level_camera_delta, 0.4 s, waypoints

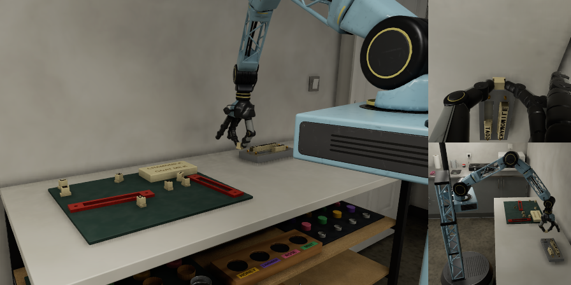R 115 302 1413, -3 100 4, -64 -4 77, 18, tips 0 -22 175, 30 110 169, 0 19 178, -30 101 173. Base. Camera 395, 0 21 98, 100 -2 0

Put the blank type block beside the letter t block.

R603502562501502501485t500505498i500501499m500493498r500500500 B500500500
